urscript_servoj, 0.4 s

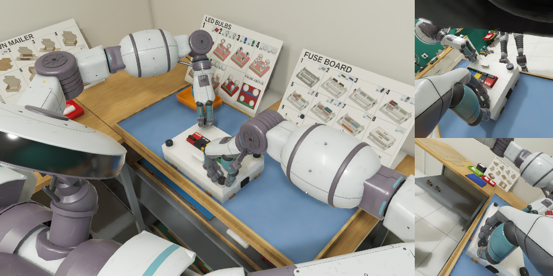R joints 139 61 -99 132 98 -50 -5, 556 -89 97, 1 0 -100, 28 96 1, 19, tips 21 36 153, 34 76 155, 9 75 154. L joints 133 30 -97 73 132 -93 -96, 780 90 97, 1 3 -100, 76 65 3, 20, tips 21 -36 153, 34 -77 154, 9 -77 154. Torso joints 276. Camera -44 -398 824, 66 38 -65, 46 -89 -6
servoj([2.4203, 1.0595, -1.7244, 2.2978, 1.7134, -0.8749, -0.0812]) # right
rq_move(214) # right
set_thumb([0.021, 0.036, 0.153]) # right
set_index([0.034, 0.076, 0.155]) # right
set_middle([0.009, 0.075, 0.154]) # right
servoj([2.3296, 0.5150, -1.7011, 1.2703, 2.3082, -1.6206, -1.6799]) # left
rq_move(212) # left
set_thumb([0.021, -0.036, 0.153]) # left
set_index([0.034, -0.077, 0.154]) # left
set_middle([0.009, -0.077, 0.154]) # left
set_torso([0.276])

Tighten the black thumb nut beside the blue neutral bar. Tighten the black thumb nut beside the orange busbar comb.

servoj([2.2973, 0.9484, -1.5948, 2.1063, 2.1239, -1.1439, -0.8855]) # right
rq_move(176) # right
set_thumb([0.022, 0.029, 0.153]) # right
set_index([0.034, 0.085, 0.155]) # right
set_middle([0.009, 0.085, 0.155]) # right
servoj([2.3846, 0.7171, -1.7507, 1.5562, 2.1944, -1.0938, -0.9366]) # left
rq_move(179) # left
set_thumb([0.021, -0.029, 0.153]) # left
set_index([0.034, -0.085, 0.154]) # left
set_middle([0.009, -0.085, 0.154]) # left
set_torso([0.275])
